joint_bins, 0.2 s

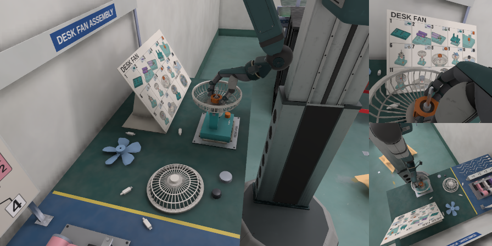R joints 101 81 128 -82 41, 21 -376 154, 32 -43 -85, -67 -73 12, 35, tips 15 22 124, 21 74 125, 4 71 125. Torso joints 939. Base. Camera 728 -350 608, -76 -16 -63, -17 98 -4

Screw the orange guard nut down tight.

128 131 126 123 135 53 128 128 128 128 127 128 128 128 128 128 128 128 128
